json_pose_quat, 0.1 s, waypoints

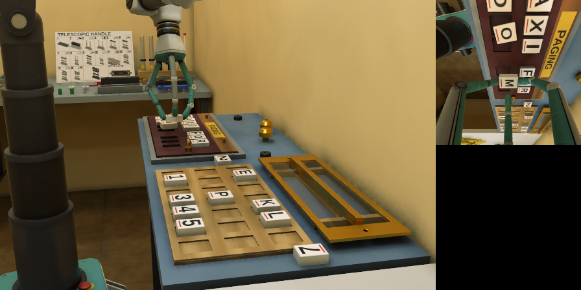R 343 -106 79, -7 -39 -92, 78 -60 20, 41, tips 0 -29 199, 25 15 200, -19 11 198. Base. Camera 26 -1263 360, 34 90 -29, 94 -35 0
{"arm": {"position": [0.343, -0.106, 0.079], "rotation": [0.168, 0.886, 0.416, -0.116], "gripper": 0.041, "thumb": [0.000, -0.029, 0.199], "index": [0.025, 0.015, 0.200], "middle": [-0.019, 0.011, 0.198]}, "base": [0.000, 0.000, 0.000]}

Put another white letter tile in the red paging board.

{"arm": {"position": [0.342, -0.041, 0.058], "rotation": [0.163, 0.888, 0.415, -0.114], "gripper": 0.026, "thumb": [0.000, -0.024, 0.198], "index": [0.019, 0.008, 0.198]}}
